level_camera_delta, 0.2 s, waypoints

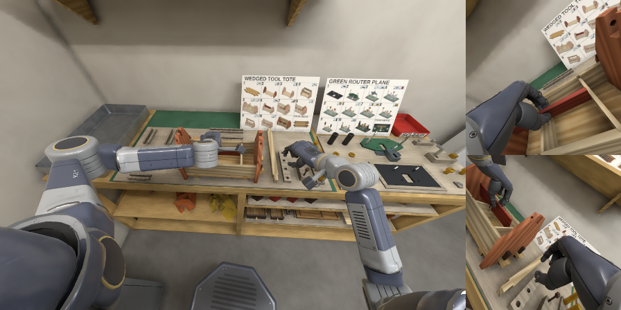R 213 463 384, -16 90 41, -39 -44 81, 11, tips 15 29 124, 15 66 125, 7 43 74, -10 40 66, -21 39 59. L -67 483 455, -1 95 30, 5 30 -95, 3, tips 15 -36 125, 23 -53 125, 6 -55 125, -10 -43 56, -22 -41 51. Base. Head 9 49. Camera 620, 0 75 66, 100 0 0

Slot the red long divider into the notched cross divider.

R500500500500500500501t500500500i499500500m500500500l500500500 L501504499504500500497t503482494i498511495m500505498r500500500l501501501 B500500500
